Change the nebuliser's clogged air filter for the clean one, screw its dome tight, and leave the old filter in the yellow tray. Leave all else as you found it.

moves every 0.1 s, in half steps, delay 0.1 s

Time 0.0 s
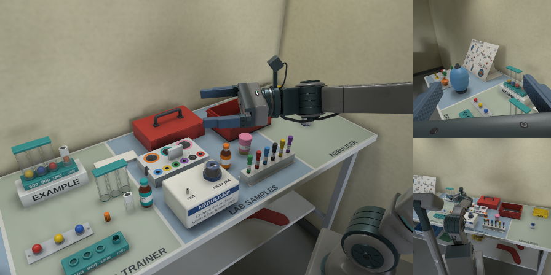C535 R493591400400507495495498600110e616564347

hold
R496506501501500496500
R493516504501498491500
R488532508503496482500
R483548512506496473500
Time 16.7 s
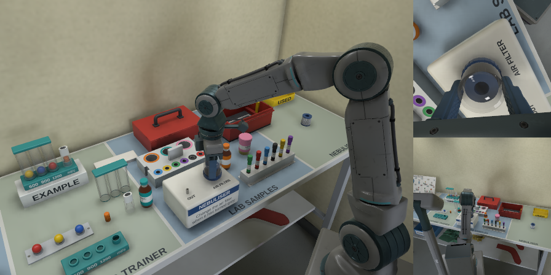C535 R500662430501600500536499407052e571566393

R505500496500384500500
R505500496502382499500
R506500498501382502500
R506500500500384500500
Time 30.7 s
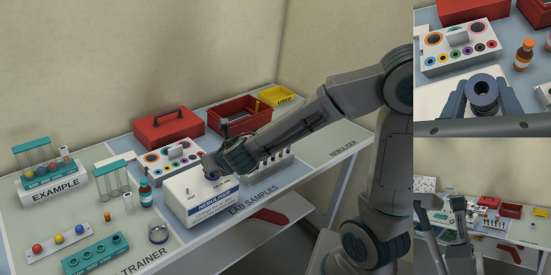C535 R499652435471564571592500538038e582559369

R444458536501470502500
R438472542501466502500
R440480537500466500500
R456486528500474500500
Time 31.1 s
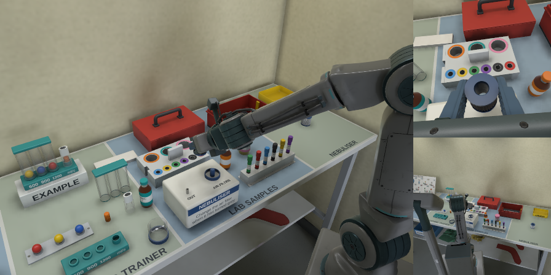C535 R487644442456564563582500558038e580560374

R472494517501484502500
R486498509501492502500
hold
hold
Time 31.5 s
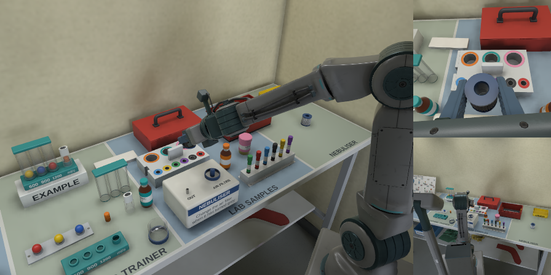C535 R481643446449564557575500566038e579560377

hold
B500500498
B500500491
B501500481
R501500502 B502500470
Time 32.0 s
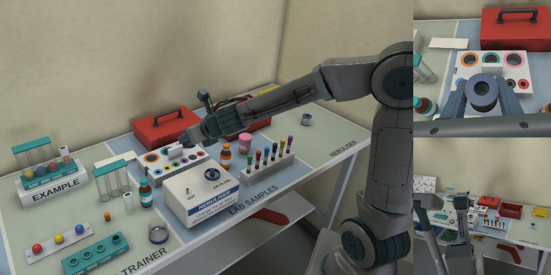C535 R483642447450564558576500565038e580560378

B502500460
B502500452
R502500501 B503500444
B503500438
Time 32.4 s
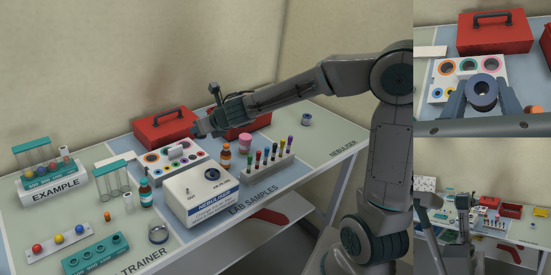C535 R494642462458564564583500555038e582560381

B503500432
B504500427
B504500422
R501500502 B504500419
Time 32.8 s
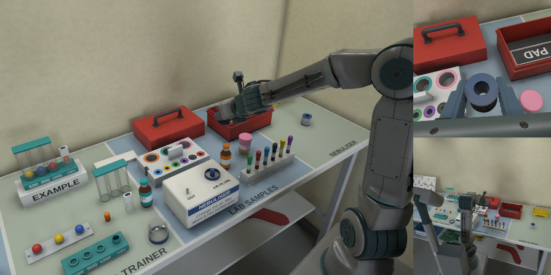C535 R517643483472564571593500537038e586560386

B504500417
B504500418
B504500419
B504500421
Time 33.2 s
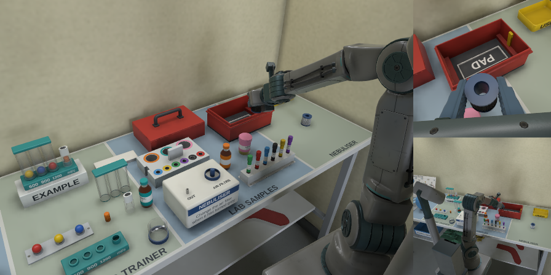C535 R549643502490564576599500513038e593560391

B504500424
B504500429
B503500435
B503500442
